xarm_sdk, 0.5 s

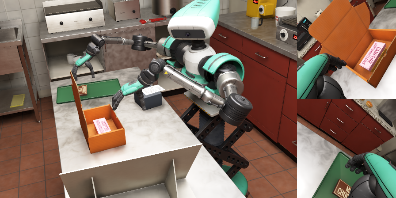R 577 -365 131, -1 1 -100, 98 -18 -1, 79, tips 15 -1 125, 21 94 125, 4 94 125, -12 94 122, -28 95 107. L 514 200 203, 9 -6 -99, -86 51 -11, 96, tips 15 12 123, 21 -104 125, 4 -106 126, -13 -107 122, -28 -103 103. Base. Camera 875 1300 842, -33 -82 -47, -91 40 -6
right.set_servo_cartesian([577.2, -364.8, 131.3, -179.3, -0.4, 79.8])
right.set_gripper_position(702)
right.move_thumb(15.1, -0.5, 124.6)
right.move_index(21.0, 93.7, 125.3)
right.move_middle(4.3, 93.9, 125.2)
right.move_ring(-12.3, 94.5, 121.7)
right.move_little(-27.7, 94.8, 107.1)
left.set_servo_cartesian([514.4, 200.4, 202.6, -173.9, -0.1, -120.6])
left.set_gripper_position(850)
left.move_thumb(15.0, 12.1, 122.9)
left.move_index(20.8, -104.3, 124.7)
left.move_middle(4.0, -106.2, 125.6)
left.move_ring(-12.6, -106.7, 121.7)
left.move_little(-28.1, -103.0, 103.0)
base.move(0.0, 0.0, 0.0)

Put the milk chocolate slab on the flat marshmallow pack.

right.set_servo_cartesian([586.7, -459.7, 121.2, -179.5, -0.2, 76.1])
right.set_gripper_position(699)
right.move_thumb(15.3, -0.5, 124.7)
right.move_middle(4.3, 94.0, 125.2)
right.move_ring(-12.3, 94.3, 121.7)
right.move_little(-27.6, 95.1, 107.2)
left.set_servo_cartesian([514.5, 200.3, 202.5, -173.9, -0.1, -120.6])
left.move_thumb(14.9, 12.4, 123.5)
left.move_index(20.5, -105.4, 124.6)
left.move_middle(3.9, -106.4, 125.6)
left.move_ring(-12.5, -107.0, 121.5)
left.move_little(-28.3, -104.1, 102.9)
base.move(0.0, -0.1, 0.0)
